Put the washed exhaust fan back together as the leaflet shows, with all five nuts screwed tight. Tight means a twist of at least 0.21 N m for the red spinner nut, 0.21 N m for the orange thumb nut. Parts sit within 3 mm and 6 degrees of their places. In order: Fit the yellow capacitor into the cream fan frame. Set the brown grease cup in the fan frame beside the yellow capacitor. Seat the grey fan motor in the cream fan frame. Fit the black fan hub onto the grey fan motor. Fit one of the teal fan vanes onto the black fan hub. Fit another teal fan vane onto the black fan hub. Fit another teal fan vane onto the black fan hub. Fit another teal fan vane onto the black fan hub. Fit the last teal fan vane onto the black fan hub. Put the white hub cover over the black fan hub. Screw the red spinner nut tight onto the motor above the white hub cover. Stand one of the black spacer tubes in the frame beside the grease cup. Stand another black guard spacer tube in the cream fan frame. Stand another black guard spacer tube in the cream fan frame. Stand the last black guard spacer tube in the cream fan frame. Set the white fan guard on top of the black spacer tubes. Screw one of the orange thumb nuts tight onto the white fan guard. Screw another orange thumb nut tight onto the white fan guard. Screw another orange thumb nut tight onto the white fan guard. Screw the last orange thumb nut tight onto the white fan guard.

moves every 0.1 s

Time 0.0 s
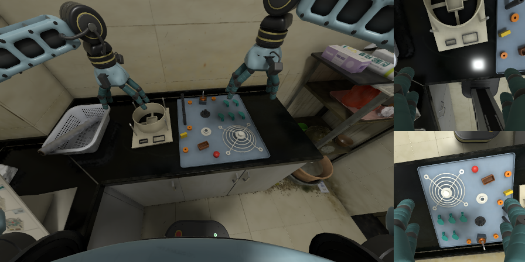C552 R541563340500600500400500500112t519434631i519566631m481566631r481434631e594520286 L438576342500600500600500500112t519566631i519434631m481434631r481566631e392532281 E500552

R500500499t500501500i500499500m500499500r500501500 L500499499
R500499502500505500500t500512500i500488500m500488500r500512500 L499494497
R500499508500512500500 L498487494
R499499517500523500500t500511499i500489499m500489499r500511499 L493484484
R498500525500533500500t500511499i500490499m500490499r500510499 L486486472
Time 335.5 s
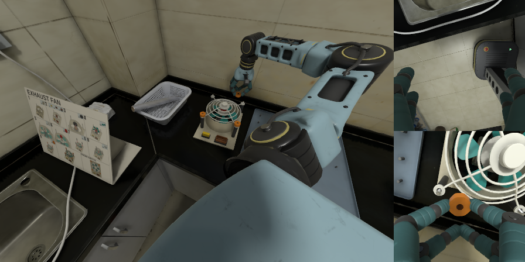C551 R551601398501600510400501500019t518483630i519518631m481506626r481496626e585539325 L401567189500600500566500575112t519566631i519434631m481434631r481566631e430548128 E452551

R460493512500439500500
R460495511500439501500
R461496511500439501500
R461498511501438500500
R461500511501439500500
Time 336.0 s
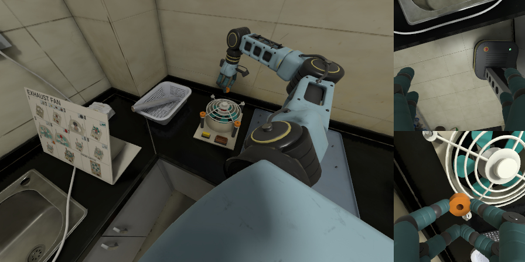C551 R533599403492600505440499420019t518483630i519518631m481506626r481496626e576551334 L401567189500600500566500575112t519566631i519434631m481434631r481566631e430548128 E452551

R462503511501442500500
R466507510501449500500
R472512508501457500500
R480516505501469500500
R489520502501483500500
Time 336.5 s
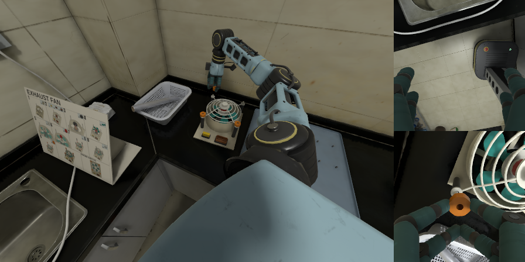C551 R519603407490599498510499400019t518483630i519518631m481506626r481496626e561561342 L401567189500600500566500575112t519566631i519434631m481434631r481566631e430548127 E452551

R496517500501493500500
R500511499t500523490i500463478
hold
hold
hold
R500501500
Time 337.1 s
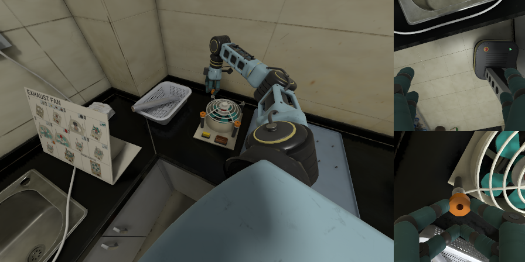C551 R518608407490600498516500401019t518483630i519518631m481506626r481496626e560562342 L401567189500600500566500575112t519566631i519434631m481434631r481566631e430548127 E452551

R500502500
R500503500
R500503500
R501503500
R501503499
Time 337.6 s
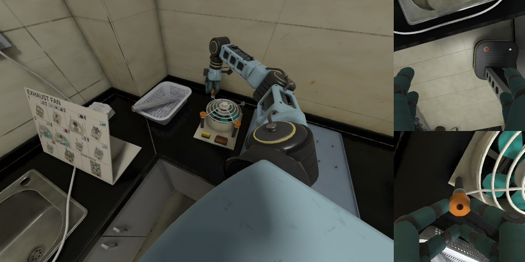C551 R518609408490600498516500401019t518483630i519518631m481506626r481496626e560563342 L401567189500600500566500575112t519566631i519434631m481434631r481566631e430548127 E452551

R501504499
R500504499
hold
hold
hold
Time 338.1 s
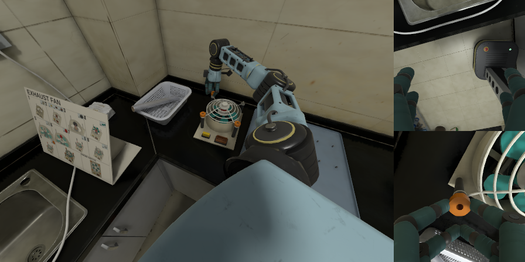C551 R518611408490600498516500401019t518483630i519518631m481506626r481496626e560563342 L401567189500600500566500575112t519566631i519434631m481434631r481566631e430548127 E452551

hold
R501502499
R501505499
hold
R500502499
hold
Rt500523490m500479487r500521487
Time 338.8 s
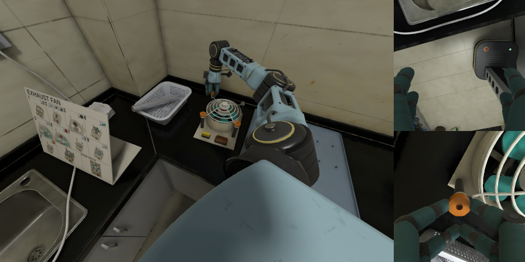C551 R518612408490600498516500401019t518483630i519518631m481506626r481496626e560563342 L401567189500600500566500575112t519566631i519434631m481434631r481566631e430548127 E452551

hold
R500500499500502500500
R500500500500511500500i500465479r500520487
R500500501500523500500
R500500504500540500500
R501500507500554500500
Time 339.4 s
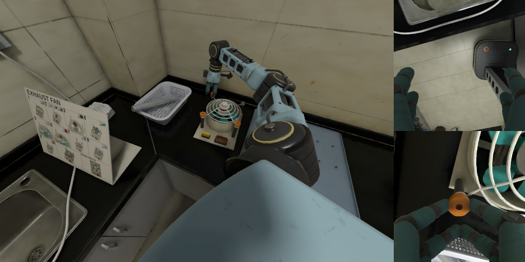C551 R518612409491600501484500401019t518482630i519518630m481506626r481496626e560564342 L401567189500600500566500575112t519566631i519434631m481434631r481566631e430548127 E452551

R503500509500562500500
R504500508500565501500e501498500
R506500507501565500500
R508500506501565500500t500522490i500465480m500480488r500519488
R509500505500565500500
